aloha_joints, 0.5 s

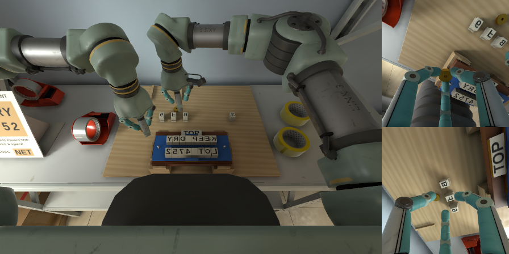R joints 98 2 -98 80 -117 106 94, 511 45 1002, 3 -7 -100, -63 77 -7, 43, tips 0 -30 147, 25 15 146, -25 14 147. L joints 100 39 -91 129 -116 108 25, 378 147 1028, 1 0 -100, 87 -50 1, 21, tips 0 19 145, 16 -9 145, -16 -9 145. Torso joints 391. Base. Head 0 54. Camera 100 2 1416, 58 0 -81, 0 -100 0
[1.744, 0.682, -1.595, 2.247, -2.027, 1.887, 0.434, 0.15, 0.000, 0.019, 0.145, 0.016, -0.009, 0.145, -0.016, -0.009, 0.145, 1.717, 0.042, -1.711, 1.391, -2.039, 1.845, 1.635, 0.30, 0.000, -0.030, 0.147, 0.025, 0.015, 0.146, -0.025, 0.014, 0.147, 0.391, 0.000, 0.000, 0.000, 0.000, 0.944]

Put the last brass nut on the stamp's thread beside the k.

[1.671, 0.540, -1.566, 2.361, -2.080, 1.881, 0.695, 0.05, 0.000, 0.007, 0.139, 0.000, 0.001, 0.135, -0.001, 0.000, 0.137, 1.623, -0.041, -1.735, 1.081, -1.985, 1.735, 1.248, 0.28, 0.000, -0.028, 0.146, 0.024, 0.014, 0.146, -0.024, 0.014, 0.146, 0.391, 0.000, 0.000, 0.000, 0.001, 0.943]
